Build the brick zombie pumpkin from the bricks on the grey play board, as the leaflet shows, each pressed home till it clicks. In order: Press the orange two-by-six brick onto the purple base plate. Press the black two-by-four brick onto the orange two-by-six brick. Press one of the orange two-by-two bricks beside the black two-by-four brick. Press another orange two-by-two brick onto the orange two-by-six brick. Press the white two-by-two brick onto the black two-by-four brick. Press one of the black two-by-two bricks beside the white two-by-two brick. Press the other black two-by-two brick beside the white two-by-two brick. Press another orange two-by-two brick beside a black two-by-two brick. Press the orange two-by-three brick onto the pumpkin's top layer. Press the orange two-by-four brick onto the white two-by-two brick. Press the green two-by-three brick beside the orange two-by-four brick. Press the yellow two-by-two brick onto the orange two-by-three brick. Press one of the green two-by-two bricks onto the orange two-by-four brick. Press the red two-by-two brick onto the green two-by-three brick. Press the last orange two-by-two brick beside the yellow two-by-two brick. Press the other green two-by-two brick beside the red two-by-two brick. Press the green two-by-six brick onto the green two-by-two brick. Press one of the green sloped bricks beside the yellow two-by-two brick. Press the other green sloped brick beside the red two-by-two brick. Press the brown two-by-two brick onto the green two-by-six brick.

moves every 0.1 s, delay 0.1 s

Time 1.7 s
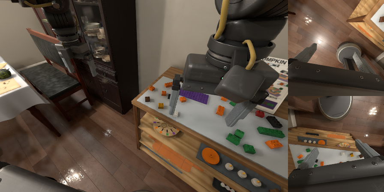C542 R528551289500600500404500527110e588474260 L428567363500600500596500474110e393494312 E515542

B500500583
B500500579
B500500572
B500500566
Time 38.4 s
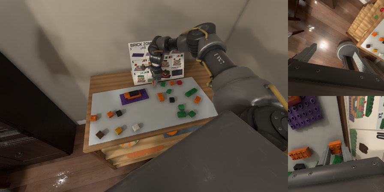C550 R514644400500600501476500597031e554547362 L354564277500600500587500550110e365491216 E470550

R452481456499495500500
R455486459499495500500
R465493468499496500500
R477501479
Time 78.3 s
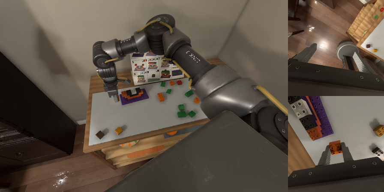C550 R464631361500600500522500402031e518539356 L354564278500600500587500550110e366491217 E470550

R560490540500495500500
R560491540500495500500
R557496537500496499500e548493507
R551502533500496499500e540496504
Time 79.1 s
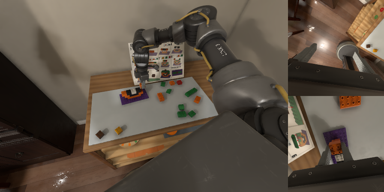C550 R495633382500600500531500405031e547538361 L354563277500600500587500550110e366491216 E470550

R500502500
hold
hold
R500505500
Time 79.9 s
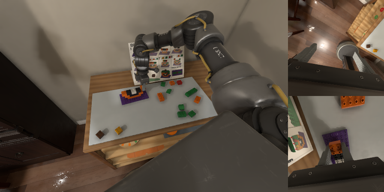C550 R495637382500600500531500405031e547541362 L354563278500600500587500550110e366491216 E470550

R499507499
R500508500
R500508500
R500507500
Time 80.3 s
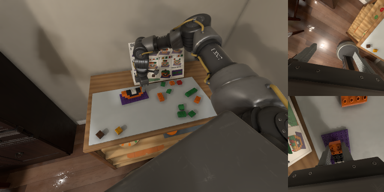C550 R495640382500600500531500405031e546543362 L354563278500600500587500550110e366491217 E470550

hold
R500503500
R500501500
hold
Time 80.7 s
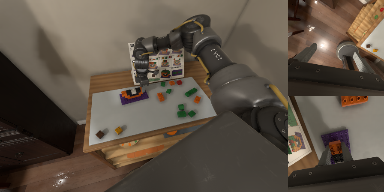C550 R495640382500600500531500405031e546543362 L354564278500600500587500550110e366491217 E470550

hold
hold
R500500500
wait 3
R500500500500500500517
hold
hold
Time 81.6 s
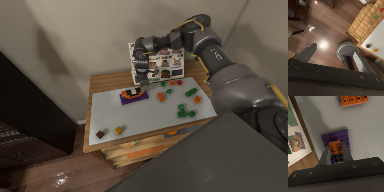C550 R495640382500600500531500405042e546543362 L354563278500600500587500550110e366491217 E470550

hold
hold
hold
R500497500
R500491500
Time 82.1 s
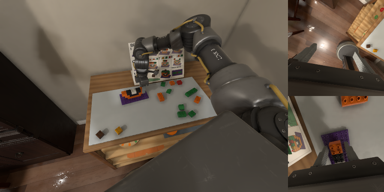C550 R495640382500600500531500405048e546543362 L354563278500600500587500550110e366491217 E470550

R504481500500499500500
R516468498500497500500
R531465495500495500500
R549476492500492500500
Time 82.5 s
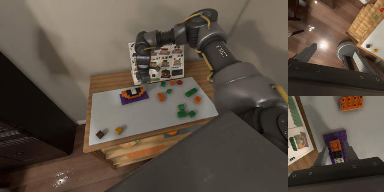C550 R503628381500600500536501407048e554536361 L354564278500600500587500550110e366491217 E470550

R561492490499489500500
R567503491499487500500e561497489
R566507491500487500500
R566509490500488499500
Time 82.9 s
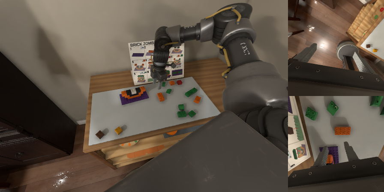C550 R528629377499600500551501414048e577534357 L354563277500600500587500550110e366491216 E470550

R566509489500488499500
R566509490500488500500
R567510490500487500500
R566510490500487500500
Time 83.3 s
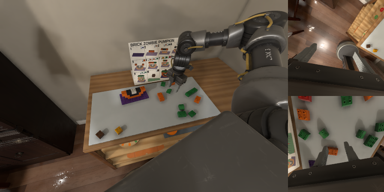C550 R554632373499600500565501424048e600539347 L354563278500600500587500550110e366491217 E470550

R565512490500487499500
R563519490500488499500
R560520491500488499500
R557515491499488499500
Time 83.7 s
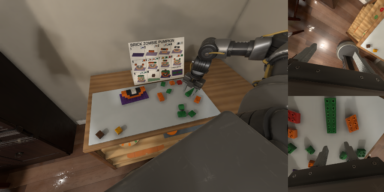C550 R575638369500600500575500434048e619547334 L354563278500600500587500550110e366491217 E470550

R547508493500489500500
R530509496500491500500
R514510498500494499500
R504507499
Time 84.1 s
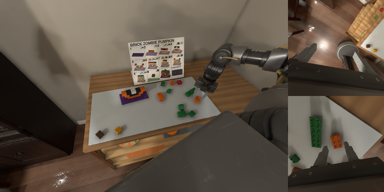C550 R589642367500600499583500444048e626552326 L354563278500600500587500550110e365491217 E470550

R500502500
hold
hold
R500509500
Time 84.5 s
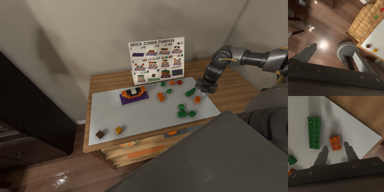C550 R589643367500600500583499445048e626552326 L354563278500600500587500550110e366491217 E470550

R499518501
R499521500
R499517500
R500510499
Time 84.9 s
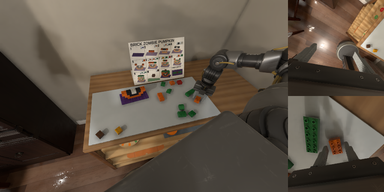C550 R589650367501600499583499444048e624552327 L354563277500600500587500550110e366491216 E470550

hold
R500500500
hold
hold
R500500500500500501460
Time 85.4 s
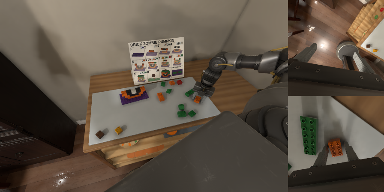C550 R589651367500600500583499444048e624552328 L354563278500600500587500550110e366491217 E470550

R500500500500500501460
R500500500500500500460
R500500500500500500469
hold
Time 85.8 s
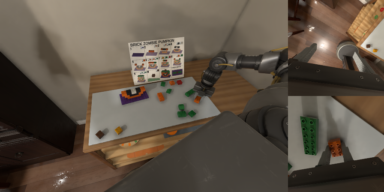C550 R589651367500600500583500445031e624552328 L354563278500600500587500550110e366491217 E470550

hold
R500495500
R499487499
R489478500500501500500
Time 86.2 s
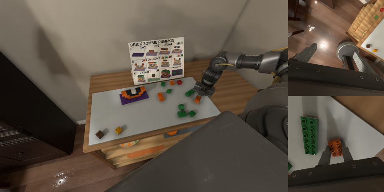C550 R588648367499600500583500444031e625552327 L354563278500600500587500550110e366491216 E470550

R472472501500503499500
R453471502500505499500
R439474503500508500500
R432481502499510500500
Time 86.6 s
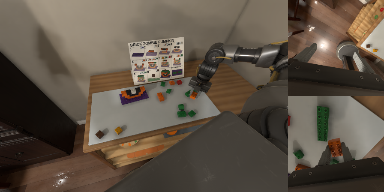C550 R573638368500600500579500439031e618548334 L354563278500600500587500550110e366491217 E470550

R429486502499511500500
R428491502500511500500
R427493503500511501500e440486536
R426494502500511501500
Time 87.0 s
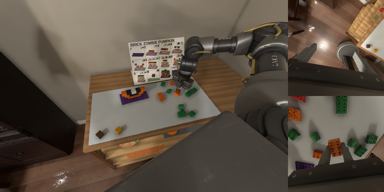C550 R542634369500600500568500427031e597542350 L354563278500600500587500550110e366491216 E470550

R426493503500511501500
R426493502500512500500
R428493503500512500500
R427493503500511500500e432495513
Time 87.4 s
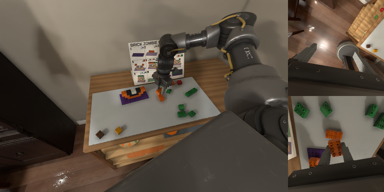C550 R513631370501600500556499417031e571539359 L354563278500600500587500550110e366491217 E470550

R427494502500511501500e432496508
R426494502501511501500e431497503
R427494503501511501500e429495497
R430495502500511500500e429496492
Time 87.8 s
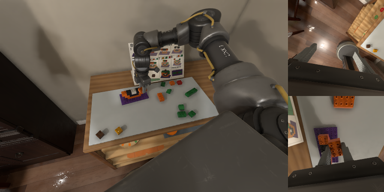C550 R488629371500600500544500410031e543538361 L354563278500600500587500550110e366491217 E470550

R437497503500511500500e436500489
R450502502501510500500
R468507501501507501500
R485508501
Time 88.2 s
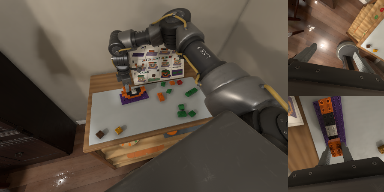C550 R468630372501600500532500405031e523539358 L354563278500600500587500550110e366491217 E470550

R496505501
R500502500500500500500
R501500500
hold
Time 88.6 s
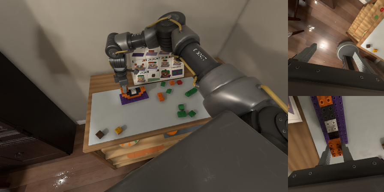C550 R466631372500600500531500405031e521540357 L354563278500600500587500550110e366491217 E470550

R501500500
R501503500
R501507500
R500508500
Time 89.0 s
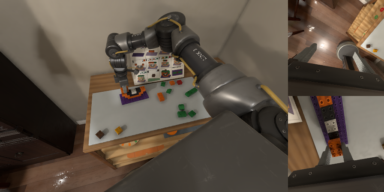C550 R467632372500600500531500405031e521541357 L354563278500600500587500550110e366491217 E470550

R499507500
R499507500
R500508500
R500509500
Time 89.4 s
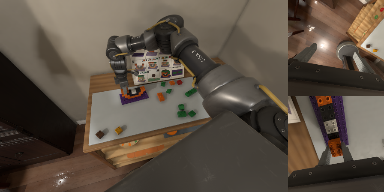C550 R466634373500600500531500405031e521543358 L354563278500600500587500550110e366491217 E470550

R500511500
hold
hold
R501505500
R501501500
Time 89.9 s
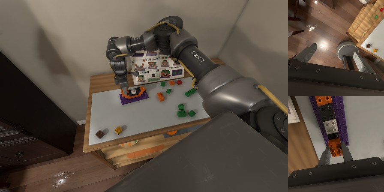C550 R466635373500600500531500405031e521543358 L354563278500600500587500550110e366491217 E470550

hold
hold
hold
hold
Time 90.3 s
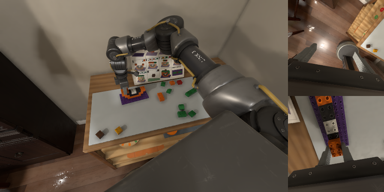C550 R466635373500600500531500405031e521543358 L354563278500600500587500550110e366491217 E470550

R500500500
R500501500500500500517
hold
hold
R500500500
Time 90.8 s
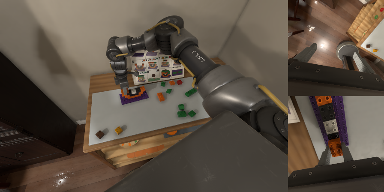C550 R466635372500600500531500405048e521543357 L354563278500600500587500550110e366491217 E470550

hold
hold
R500496500
R500489500
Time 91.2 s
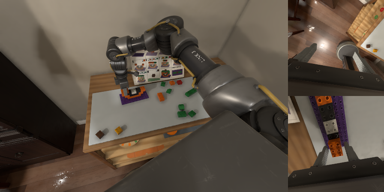C550 R466635372500600500531500405048e521543357 L354563278500600500587500550110e366491217 E470550

R504476500500497500500
R510462500500491500500e511469499
R524462500500482500500e525464501
R542476501500472500500e540470504
